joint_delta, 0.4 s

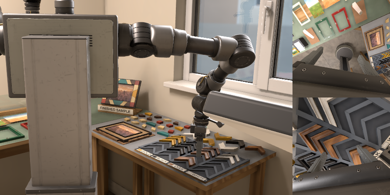R joints 53 85 -102 111 -44 -18 35, 253 -537 42, 0 1 -100, -96 29 0, 95. L joints 134 15 -133 76 -74 48 142, 587 235 498, 0 0 -100, 0 -100 0, 110. Torso joints 856. Base. Camera -1146 -184 619, 97 -8 -23, -8 -100 2

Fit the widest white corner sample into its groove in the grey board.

R505473560329461609904500 B500500500
